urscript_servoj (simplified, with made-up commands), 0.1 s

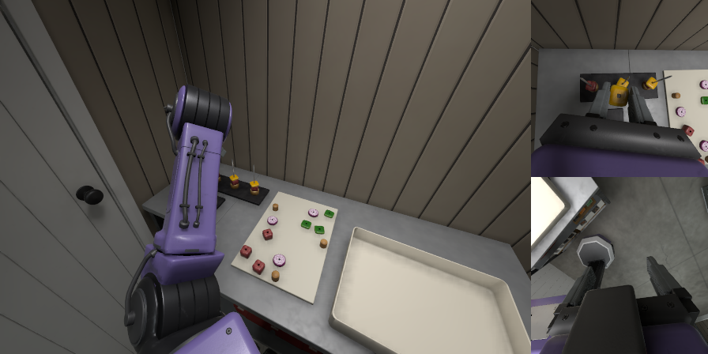R joints 170 75 46 105 42 164 135, 374 -403 356, 0 0 -100, 0 -100 0, 94. L joints 146 31 -74 77 86 -70 113, 362 770 219, 56 17 -81, 30 -95 1, 34. Torso joints 748. Base. Head 55 36. Camera 101 71 619, 46 66 -59, 82 -58 0
right: servoj([2.9643, 1.3013, 0.7962, 1.8245, 0.7416, 2.8570, 2.3545])
right: rq_move(0)
left: servoj([2.5461, 0.5348, -1.2870, 1.3403, 1.4943, -1.2253, 1.9748])
left: rq_move(163)
set_torso([0.748])
set_base([0.000, 0.000, 0.0000])
set_head([0.9567, 0.6318])

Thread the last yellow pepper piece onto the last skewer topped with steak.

right: servoj([2.9668, 1.3005, 0.7931, 1.8236, 0.7401, 2.8584, 2.3518])
left: servoj([2.4414, 0.7091, -1.2722, 1.0375, 1.4519, -1.1778, 2.2154])
left: rq_move(169)
set_base([0.000, 0.000, -0.0001])
set_head([0.9551, 0.6311])
